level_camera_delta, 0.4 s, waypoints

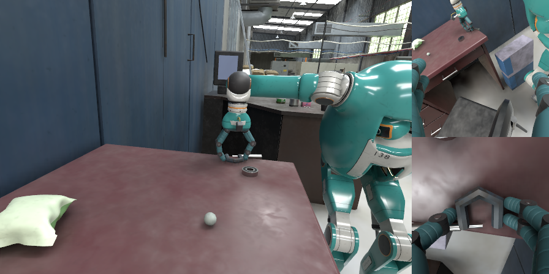R 104 280 763, 1 100 -1, -100 1 -5, 57, tips 0 -38 146, 12 36 147, -12 36 147. L 724 56 510, -81 39 43, 58 42 70, 126, tips 0 75 145, 12 -74 147, -12 -74 147. Camera 297, 1 28 96, 100 -4 0

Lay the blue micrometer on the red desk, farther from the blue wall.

R495485495499499500483t500526493i500480496m500481496 L500500500
